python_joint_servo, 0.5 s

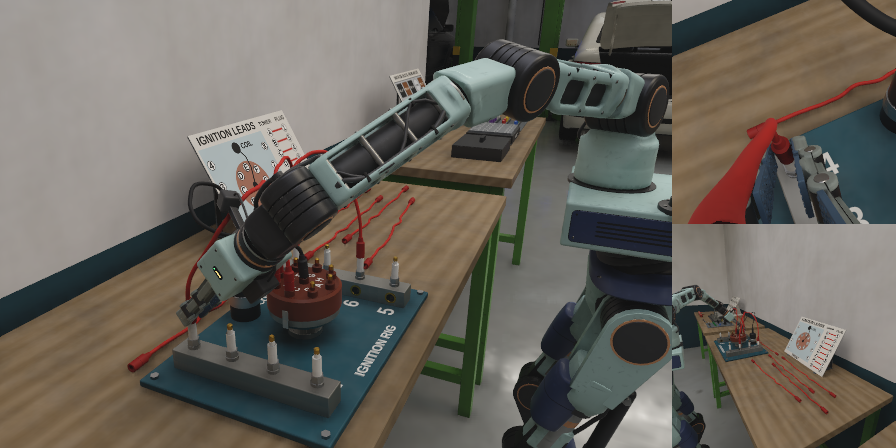R joints -65 75 -13 41 -38 55 93, 566 561 937, 70 -12 -71, -18 -98 0, 18. Torso joints 417. Base. Camera 98 1087 1328, 39 -85 -36, -91 -42 0
arm.servo_j([-1.127, 1.305, -0.222, 0.722, -0.657, 0.967, 1.617])
arm.gripper.move(0.018)
torso.move(0.417)
base.move(0.000, 0.000, 0.000)

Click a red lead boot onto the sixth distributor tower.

arm.servo_j([-1.140, 1.281, -0.225, 0.751, -0.658, 0.968, 1.625])
arm.gripper.move(0.024)
